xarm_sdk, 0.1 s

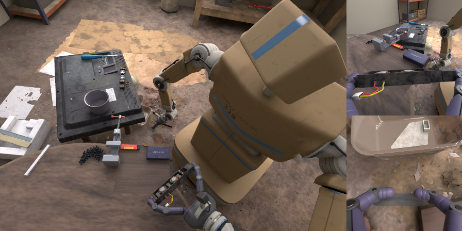R 189 -476 20, 22 -44 -87, -90 -43 -1, 32, tips 0 -25 130, 0 24 131. L 492 -4 586, 1 -91 -40, -100 -1 0, 126, tips 0 88 137, 0 -85 138. Camera 624 52 1121, -45 -37 -82, -76 64 13
right.set_servo_cartesian([189.2, -475.8, 19.6, -179.1, -29.2, -65.1])
right.set_gripper_position(214)
right.move_thumb(0.0, -24.8, 130.3)
right.move_index(0.0, 23.5, 131.0)
left.set_servo_cartesian([491.7, -3.6, 586.1, 179.7, -66.1, -89.3])
left.set_gripper_position(850)
left.move_thumb(0.0, 88.0, 137.1)
left.move_index(0.0, -84.9, 137.7)

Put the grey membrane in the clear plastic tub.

right.set_servo_cartesian([188.7, -473.5, 24.6, -176.6, -25.7, -77.9])
right.set_gripper_position(203)
right.move_thumb(0.0, -23.2, 130.3)
left.set_servo_cartesian([491.7, -3.6, 585.9, 179.7, -66.1, -89.3])
left.move_thumb(0.0, 53.4, 148.9)
left.move_index(0.0, -29.7, 147.9)
